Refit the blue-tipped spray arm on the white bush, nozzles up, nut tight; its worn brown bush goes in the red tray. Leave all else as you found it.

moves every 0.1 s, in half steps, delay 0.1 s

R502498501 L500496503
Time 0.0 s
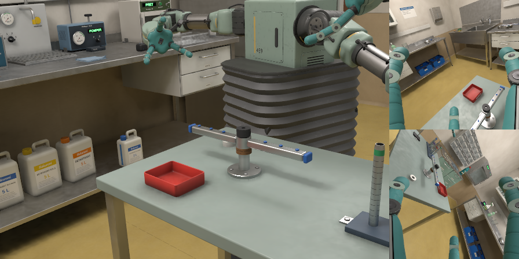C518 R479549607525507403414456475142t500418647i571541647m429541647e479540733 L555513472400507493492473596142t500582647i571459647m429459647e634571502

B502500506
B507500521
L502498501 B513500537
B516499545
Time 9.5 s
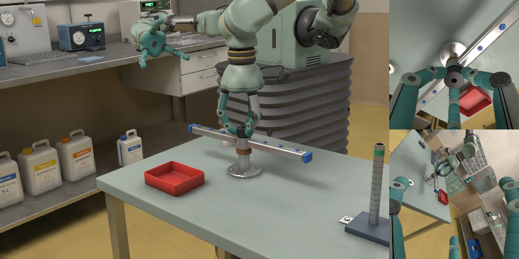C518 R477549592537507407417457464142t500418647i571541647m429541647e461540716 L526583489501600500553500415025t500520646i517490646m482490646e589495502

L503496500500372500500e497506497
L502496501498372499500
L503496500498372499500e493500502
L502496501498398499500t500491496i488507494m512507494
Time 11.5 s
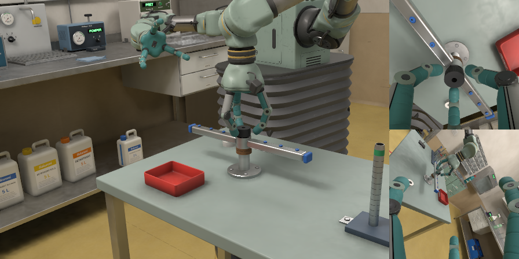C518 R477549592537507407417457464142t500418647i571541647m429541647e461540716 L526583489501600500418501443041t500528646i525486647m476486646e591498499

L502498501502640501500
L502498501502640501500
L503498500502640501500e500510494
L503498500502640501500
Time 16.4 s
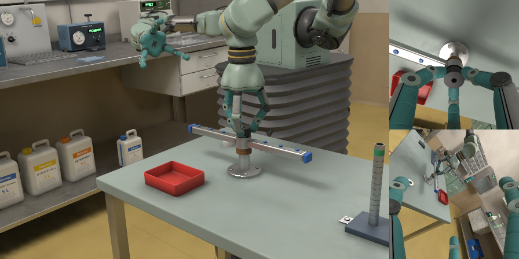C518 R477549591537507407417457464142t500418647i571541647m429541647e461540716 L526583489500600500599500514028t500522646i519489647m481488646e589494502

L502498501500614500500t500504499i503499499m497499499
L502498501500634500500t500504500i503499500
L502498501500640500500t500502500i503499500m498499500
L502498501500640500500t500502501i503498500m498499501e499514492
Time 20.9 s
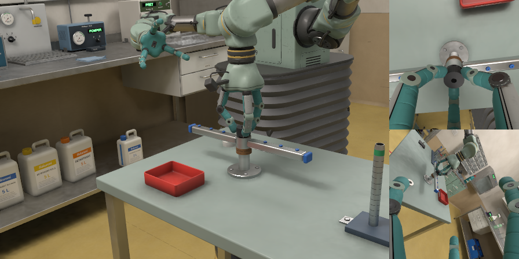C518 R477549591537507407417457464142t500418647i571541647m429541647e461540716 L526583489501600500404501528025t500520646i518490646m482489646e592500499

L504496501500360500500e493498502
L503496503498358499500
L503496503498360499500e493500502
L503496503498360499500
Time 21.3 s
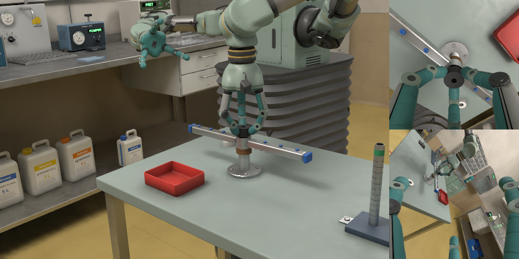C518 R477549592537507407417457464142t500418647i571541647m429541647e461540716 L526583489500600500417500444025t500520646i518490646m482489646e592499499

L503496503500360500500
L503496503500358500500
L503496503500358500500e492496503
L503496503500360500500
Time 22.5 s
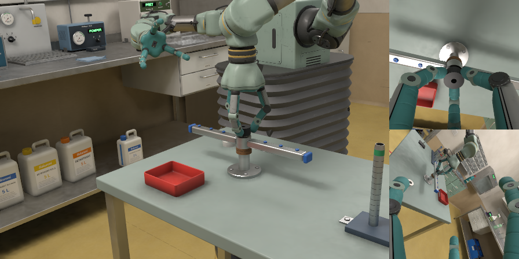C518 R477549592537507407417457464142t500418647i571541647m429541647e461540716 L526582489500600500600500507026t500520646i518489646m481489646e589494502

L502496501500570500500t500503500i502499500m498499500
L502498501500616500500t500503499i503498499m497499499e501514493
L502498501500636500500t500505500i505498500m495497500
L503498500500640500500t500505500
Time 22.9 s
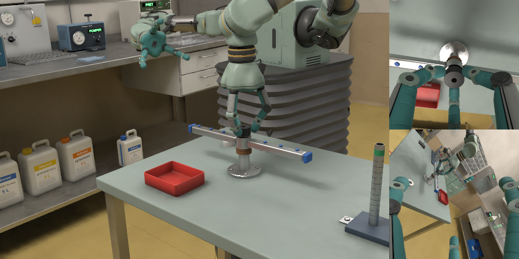C518 R477549592537507407417457464142t500418647i571541647m429541647e461540716 L526582489500600500598500480032t500524647i520488646m479488646e590495502

L502496501500640500500m498498500
L502498501500640500500m499499500e501514493
L502498501502640501500
L503498500502640501500
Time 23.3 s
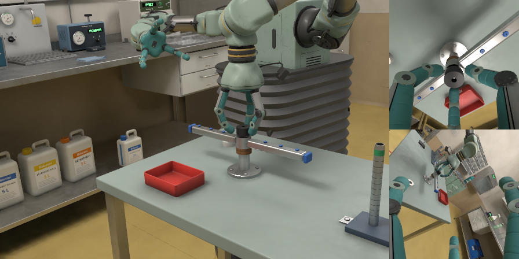C518 R477549592537507407417457464142t500418647i571541647m429541647e461540716 L526582489501600500547500412040t500528647i524486646m476486646e590496501

L503498500500640500500
L503498503500640500500
L502498504500640500500e497510495
L502496501500640500500
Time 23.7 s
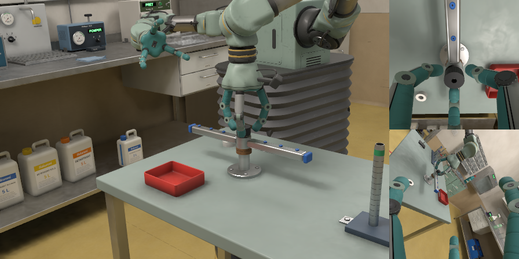C518 R477549591537507407417457464142t500418647i571541647m429541647e461540716 L526582489500600500461500408041t500528647i524486646m475486646e591498500

L502496501500640500500
L503498500500640500500
L502498501502640501500e500510494
L502498501502640501500
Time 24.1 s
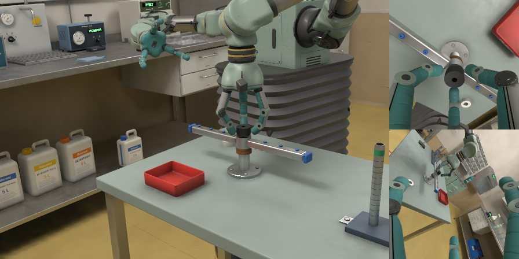C518 R477549591537507407417457464142t500418647i571541647m429541647e461540716 L526582489501600500404501471041t500528647i524486646m475486646e591498499

L502498501502640501500
L503498500500640500500e497508497
L502498501500640500500
L502498501500640500500
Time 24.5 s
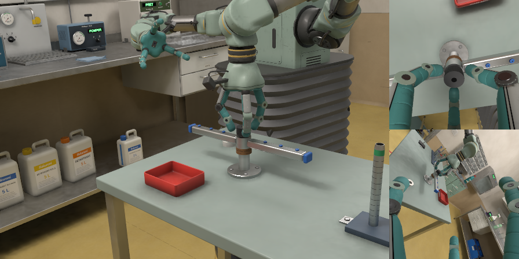C518 R477549591537507407417457464142t500418647i571541647m429541647e461540716 L526582489500600500417500556041t500528647i524486646m475486646e592499499

L502496501502640501500
L502496501502640501500e500506497
L502496501502640501500
L502498501500640500500t500495500i496502500m503502500
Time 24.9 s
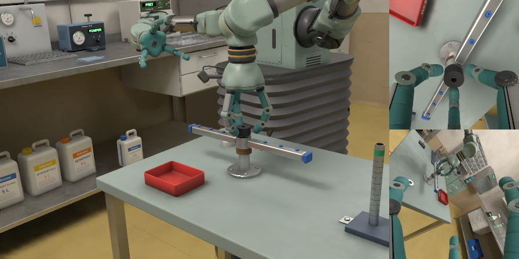C518 R477549592537507407417457464142t500418647i571541647m429541647e461540716 L526582489500600501490500600041t500528647i524486646m475486646e592500498

L503498500500640500500e497506497
L502498501500614500500t500495500i496502500
L502498501500566500500t500495500i496503500m503502500
Lt500495500i496503500m503502500
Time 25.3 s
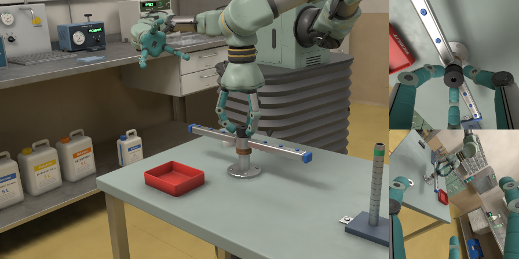C518 R477549592537507407417457464142t500418647i571541647m429541647e461540716 L526582489501600500568499573033t500524647i521488646m478487646e593501498

L502498501500504500500t500495500i496503500m503502500
Lt500501500i501500500m503502501
L503498500t500496498i496503498m502501499
Lt500490496i489507495m509505496
L503498500500496500500t500487494i485509492m513507493
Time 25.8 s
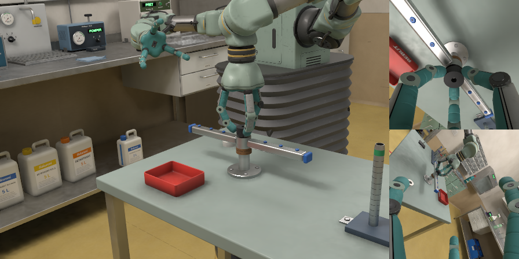C518 R477549592537507407417457464142t500418647i571541647m429541647e461540716 L526582489501600500575499566028t500522647i519489647m480489647e592501498

L503498500500470500500t500488495m512507494
L503496500500424500500
L503496500499384502500t500488495i485509492m512508494e494500500
L503496500497364500500t500487494i483510491m514509493
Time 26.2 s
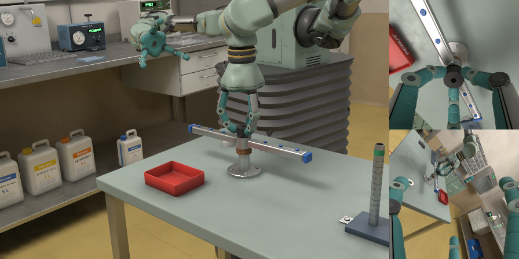C518 R477549592537507407417457464142t500418647i571541647m429541647e461540716 L526582489501600501554499584026t500520646i519489646m482489646e592501498

L503496500497360500500t500485493i481511490m515510492
L503496500500360500500t500484493i480511489m516510491e494500500
L503496500500360500500
L503496500500360500500
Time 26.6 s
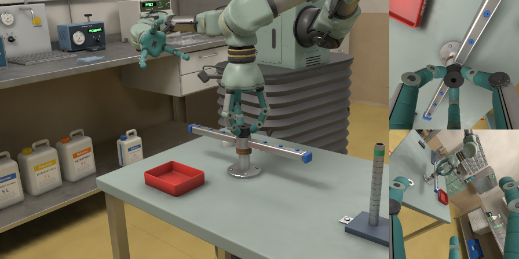C518 R477549592537507407417457464142t500418647i571541647m429541647e461540716 L526582489500600500470500596026t500520646i518490646m482489646e592500498

L503496500498360499500e493500502
L503496500498360499500
L504496501500358500500
L504496501500358500500
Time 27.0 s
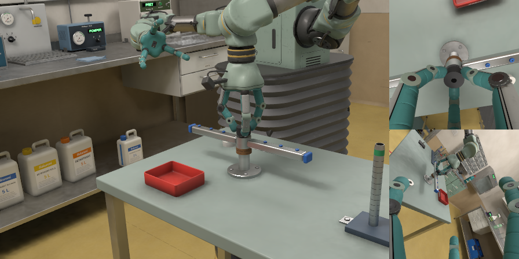C518 R477549592537507407417457464142t500418647i571541647m429541647e461540716 L526582489501600500408500538025t500520646i518490646m482490646e592500499

L504496501498360499500e494498500
L504496501498360499500
L504496501498360499500
L504496501500360500500
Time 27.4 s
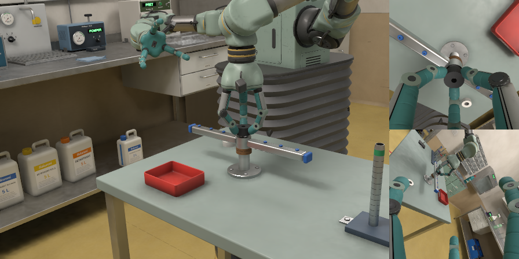C518 R477549591537507407417457464142t500418647i571541647m429541647e461540716 L526582489500600500412500453025t500520646i518489646m481490646e592499499

L503496503500360500500e492498503
L503496503500358500500
L503496503500358500500
L503496503500360500500i482512490e489494504
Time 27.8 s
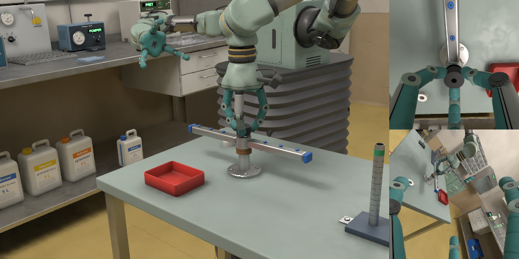C518 R477549591537507407417457464142t500418647i571541647m429541647e461540716 L526582489500600500481500402025t500520646i517489646m481490646e592498500

L503496503500360500500
L502496501500360500500
L502496501500360500500e489496504
L502496501500360500500
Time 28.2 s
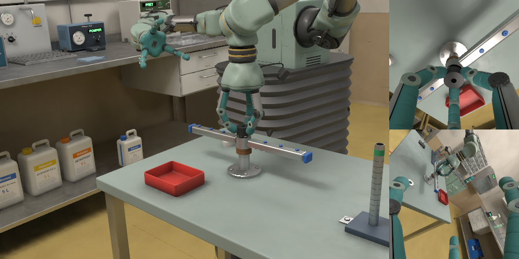C518 R477549591537507407417457464142t500418647i571541647m429541647e461540716 L526582489500600500563500423025t500520646i518489646m481489646e591496501

L502496501500358500500
L502496501500358500500e488494505
L502496501500388500500t500492497i490506496m509506496
L502496501500436500500t500501500i499500500m500501500
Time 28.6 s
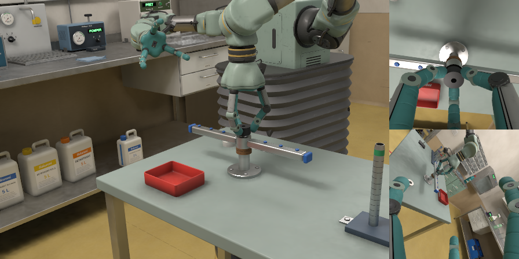C518 R477549592537507407417457464142t500418647i571541647m429541647e461540716 L526582489500600500600500500026t500520646i518489646m482489646e590494502

L502496501500504500500t500502500i501499500m499499500
L502498501500568500500t500503500i502499500m498499500
L503498500500610500500t500503499i503498499m497498499
L503498500500628500500t500506500i505498500m495497500e502514491
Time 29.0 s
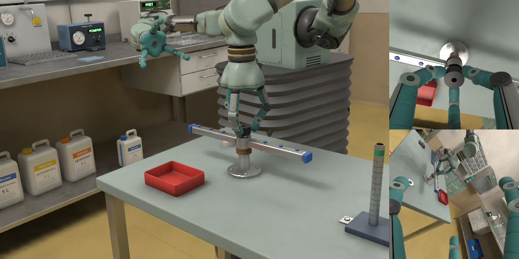C518 R477549592537507407417457464142t500418647i571541647m429541647e461540716 L526582489500600500600500491031t500523647i520488647m480488646e590494502

L503498500500632500500t500505500
L503498503502634501500m498499501
L503498503500634500500
L502498501500634500500e500512494
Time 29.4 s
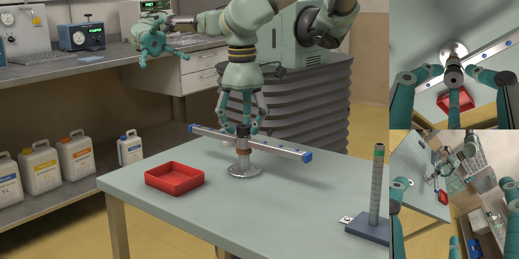C518 R477549591537507407417457464142t500418647i571541647m429541647e461540716 L526582489500600500561500421040t500528647i524486647m475486646e591496501

L502498501500634500500
L502498501500634500500
L502496501500634500500
L502496501500634500500e498510496
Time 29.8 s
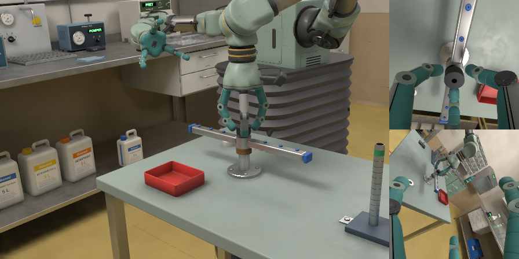C518 R477549591537507407417457464142t500418647i571541647m429541647e461540716 L526582489501600500481500402040t500529647i524486647m476486647e591497500

L502496501502632501500
L502498501502632501500
L502498501500632500500
L502498501500634500500
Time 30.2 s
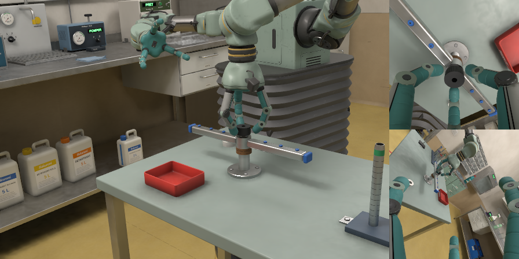C518 R477549591537507407417457464142t500418647i571541647m429541647e461540716 L526582489500600501415500448040t500529647i524486647m476486647e592499499

L502498501500634500500e497510495
L502498501500634500500
L503498500502634501500
L504498501500634500500
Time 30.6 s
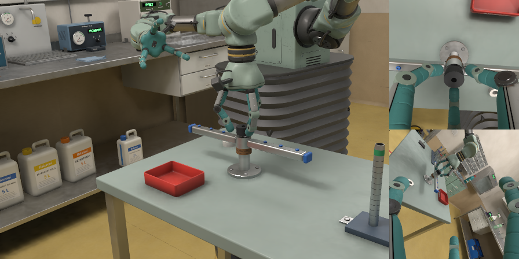C518 R477549592537507407417457464142t500418647i571541647m429541647e461540716 L526582489501600500404501529040t500529647i524486647m476486647e592499499

L504498501500632500500e497508497
L502496501500632500500
L502498501502634501500t500495500i495503500m504502500
L502496501502634501500
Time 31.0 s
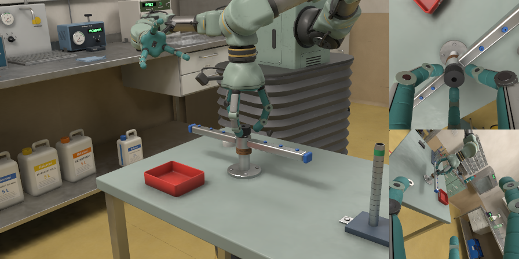C518 R477549592537507407417457464142t500418647i571541647m429541647e461540716 L526582489501600500458500591040t500528647i524486647m476486647e592500498

L502498501500608500500t500495500i495503500m504502500
L502496501500564500500t500495500i495503500m504503500e494506498
Lt500495500i499501500m504503500
Lt500499500i500501499m504503500
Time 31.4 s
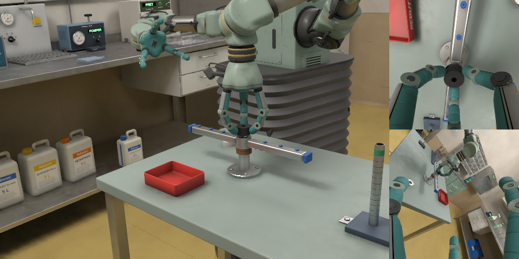C518 R477549592537507407417457464142t500418647i571541647m429541647e461540716 L526582489500600500516500599030t500523647i519488648m480489647e592500498

Lt500496498i494505497m505502498
Lt500491495i487509493m511506494
L502498501500498500500t500488494i484510492m514507492
L502498501500496500500m513507493
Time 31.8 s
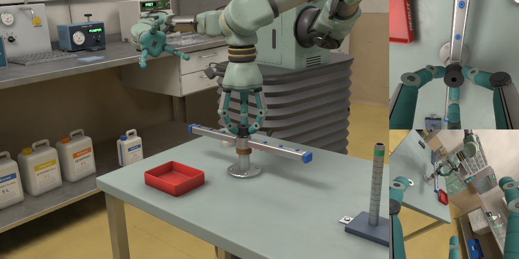C518 R477549591537507407417457464142t500418647i571541647m429541647e461540716 L526582489500600500516499599027t500522646i518489647m482490646e593501498

L502496501500470500500t500489496
L502496501500424500500
L502496501500384500500e494500500
L502496501498364499500
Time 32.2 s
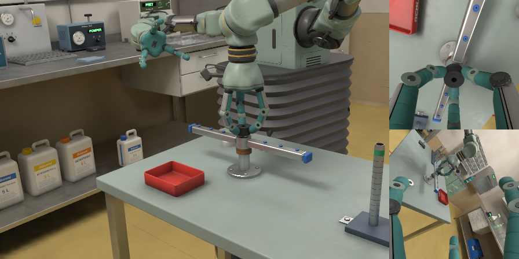C518 R477549591537507407417457464142t500418647i571541647m429541647e461540716 L526582489500600501488499599026t500521646i519490646m483489646e592500498

L502496501498360499500
L502496501498358499500t500487495i483509492m513509493e493498502
L502496501499358502500t500486494i481510491m515510492
L503496500499358502500t500485493i479511489m517511490
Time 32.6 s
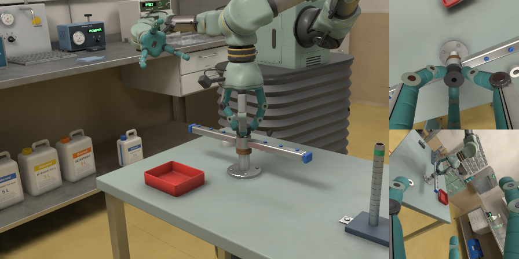C518 R477549592537507407417457464142t500418647i571541647m429541647e461540716 L526582489501600501416500554026t500521646i518490647m482489646e592499499

L503496500498358499500e493498502
L503496500498358499500i480511489
L502496501498358499500
L503496500500358500500
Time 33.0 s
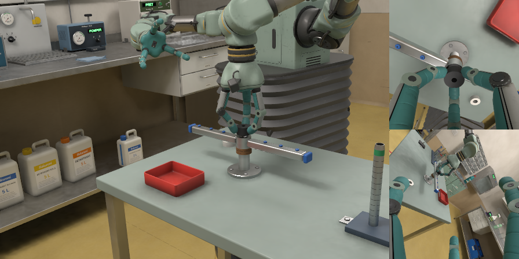C518 R477549592537507407417457464142t500418647i571541647m429541647e461540716 L526582489501600500405501468026t500521646i518489647m482490646e592499499

L503496500500358500500e493498502
L503496500500358500500
L503496500498358499500t500486494i482510491m516510492
L503496500498358499500t500485493i481511489m518511490e492496503
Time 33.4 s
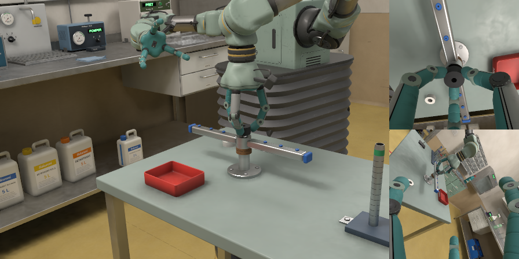C518 R477549592537507407417457464142t500418647i571541647m429541647e461540716 L526582489500600501465501406026t500521646i518489647m482490646e592498499

L504496501500360500500
L504494501500360500500
L504492501500358500500
L502492501498358499500e489490506
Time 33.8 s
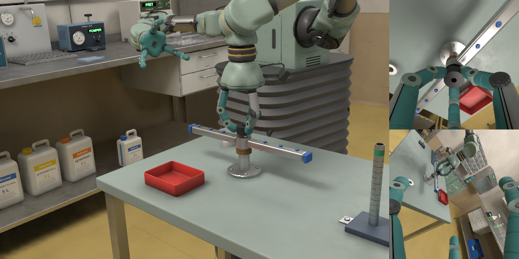C518 R477549591537507407417457464142t500418647i571541647m429541647e461540716 L526582489500600501550500414026t500521646i518489647m482490646e591497500

L502494501498358499500e490494505
L502494501500360500500
L502494501500386500500
L502494501500432500500
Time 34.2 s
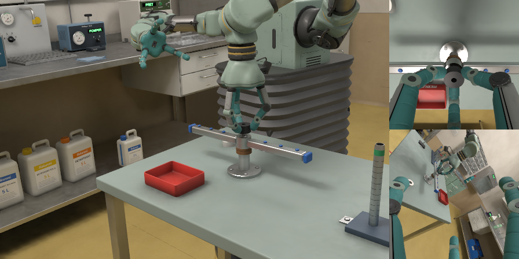C518 R477549592537507407417457464142t500418647i571541647m429541647e461540716 L526581489500600500599500484026t500521646i518489647m482490646e590495501

hold
Lt500488495i483510492m515509492
Lt500490496i486509494m513508494
Li486509493
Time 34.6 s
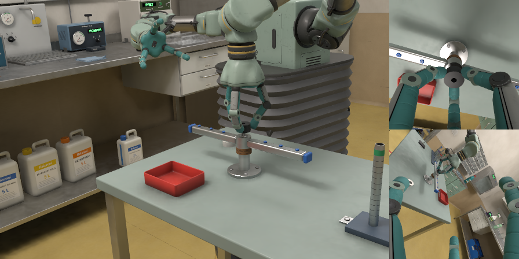C518 R477549592537507407417457464142t500418647i571541647m429541647e461540716 L526580489501600500600499504026t500521646i518489647m482490646e590494502

Rt500508500i493496500m507496500 L504494501
Rt500512500i490494500m510494500 L504486501500502500500
R507498492500500503500t500511500i490494500m510494500 L517478502500510500500
R513502479500498506500t500509499i491495499m509495499 L534474503500524500500
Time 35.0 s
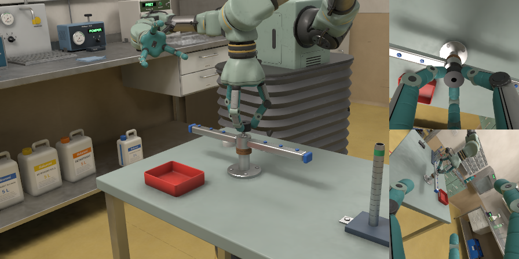C518 R477549591537507407417457464129t500427647i563536647m437536647e461540716 L526579489501600501600499503026t500521646i518489647m482490646e590493502

R525506456504496511500t500506500i491495500m509495500 L564476506500544500500
R541512429507496517500t500505500i491495500m509495500 L593484507500566500500
R553516403509494524500t500505500i490494500m510494500 L614498507500580500500e613516493
R562518390509492526500t500507500i490494500m510494500 L622514506500586500500t500489495i485509492m514508493
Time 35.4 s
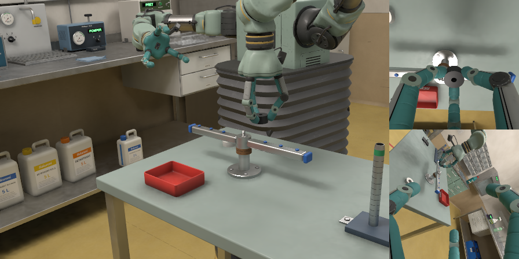C518 R482551582538512408422451461108t500435647i552530647m447530647e457538709 L539576490501600500596499473026t500521646i518489647m482490646e601491503

R563520382509492529500t500508500i491495500m509495500 L619532506500584500500t500487494i483510490m515509491
R563522382509492529500t500508500i496498500m504498500 L611552507500580500500t500486493i481511489m517510490
R562522384509490529500t500508500i496498500m504498500 L598566509501572498500t500485493i480512489m518511490
R562522384509490529500t500508500 L584576510501562498500
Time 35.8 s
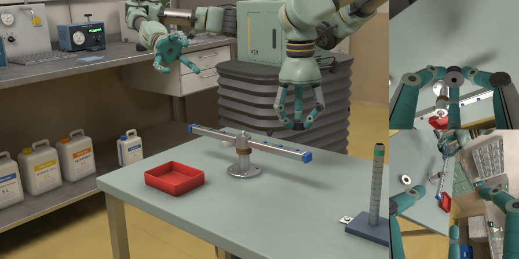C518 R493556560540524412434441454088t500445647i544525647m456525647e450526682 L560583490500600500570500428026t500521646i518489647m482490646e623498502

R562522384509488529500t500501500i493496499m507496499 L564580509501548498500
R562524384509488529500t500515498i477486494m523486494 L544578507498532499500t500487494i483510491m515509492
R560526385509488529500t500504499i495497499m505497499 L526568504498516499500t500490496i486508493m512507494
R562530387509486526500t500501500i506503501m494503501 L512554505
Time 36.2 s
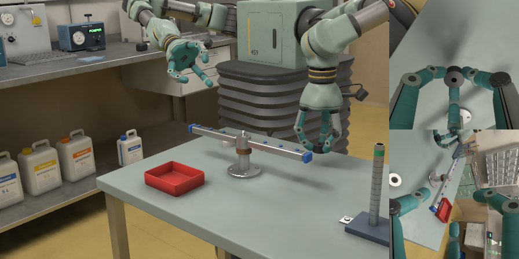C518 R504561539541537417450433445061t500455646i531518645m469518645e454514652 L571598491500600501547500412026t500521646i518489647m482490646e634509500

R561532388509486526500 L505538504
R562534387509486526500 L500522503
R561534391509486526500 L500508503
R558532397507486525500m499501500
